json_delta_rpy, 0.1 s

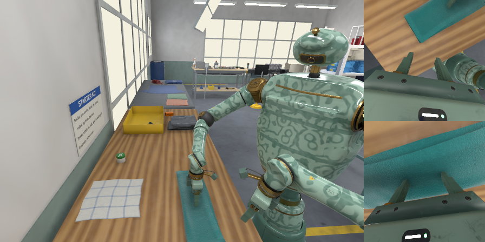R 434 -199 829, 1 0 -100, 43 90 1, 82. L 425 99 1003, 14 -31 -94, -91 -41 0, 55. Base. Camera 880 419 1518, -47 -80 -36, -87 50 2

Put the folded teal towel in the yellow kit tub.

{"right": {"position": {"x": 0.3, "y": 0.1, "z": -1.7}}}
